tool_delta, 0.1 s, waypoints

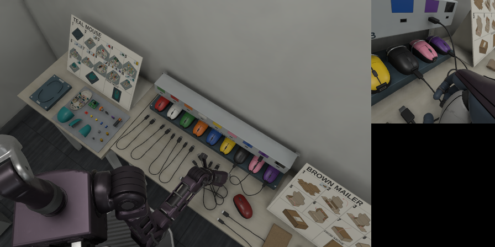R 163 1235 367, 1 89 45, 97 10 -23, 14, tips 14 21 91, 14 58 91, 6 36 62, -9 33 56, -18 33 50. Base. Camera 1293, 2 90 43, 100 -2 0

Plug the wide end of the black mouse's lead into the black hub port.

R463434497528493428501t500499500i500501500m500500500r500501499l501500500 B500500500
